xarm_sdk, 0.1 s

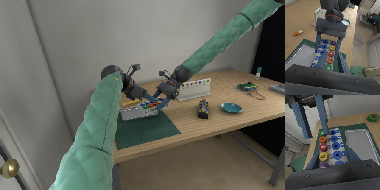R 547 -491 103, 46 64 -62, 81 -58 0, 70. L 549 -449 160, -44 -63 -64, -82 57 0, 34. Camera 269 109 470, 45 -78 -42, -88 -47 -6
right.set_servo_cartesian([547.3, -490.6, 103.1, -180.0, -51.7, 54.3])
right.set_gripper_position(540)
left.set_servo_cartesian([549.2, -449.4, 160.5, -179.8, -50.2, -125.1])
left.set_gripper_position(259)

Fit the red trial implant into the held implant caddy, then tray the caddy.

right.set_servo_cartesian([547.4, -491.0, 103.5, -180.0, -51.8, 54.3])
right.set_gripper_position(462)
left.set_servo_cartesian([545.2, -455.6, 154.7, -179.9, -50.2, -125.6])
